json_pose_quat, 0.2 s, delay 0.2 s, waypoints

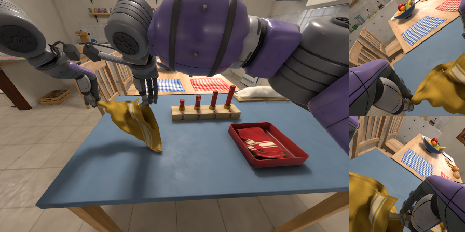R 593 70 151, 1 0 -100, 100 1 1, 0, tips 16 43 122, 22 55 125, 4 52 123, -13 51 122. L 597 238 151, 1 0 -100, -100 0 -1, 0, tips 13 -40 125, 20 -52 126, 5 -47 126, -12 -47 122. Base. Camera 234 -4 339, 82 -4 -57, -5 -100 0
{"right": {"position": [0.593, 0.070, 0.151], "rotation": [0.004, 0.705, 0.709, 0.005], "gripper": 0.000, "thumb": [0.016, 0.043, 0.122], "index": [0.022, 0.055, 0.125], "middle": [0.004, 0.052, 0.123], "ring": [-0.013, 0.051, 0.122]}, "left": {"position": [0.597, 0.238, 0.151], "rotation": [0.002, -0.709, 0.706, -0.003], "gripper": 0.000, "thumb": [0.013, -0.040, 0.125], "index": [0.020, -0.052, 0.126], "middle": [0.005, -0.047, 0.126], "ring": [-0.012, -0.047, 0.122]}, "base": [0.000, 0.000, 0.000]}

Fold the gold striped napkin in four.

{"right": {"position": [0.594, 0.063, 0.205], "rotation": [0.005, 0.705, 0.709, 0.005], "thumb": [0.017, 0.058, 0.115], "index": [0.020, 0.043, 0.120], "middle": [0.004, 0.050, 0.122]}, "left": {"position": [0.594, 0.238, 0.205], "rotation": [0.002, -0.703, 0.711, -0.003], "gripper": 0.001, "thumb": [0.017, -0.060, 0.118], "index": [0.020, -0.039, 0.121], "middle": [0.005, -0.042, 0.123], "ring": [-0.012, -0.048, 0.122]}, "base": [0.001, 0.000, 0.000]}
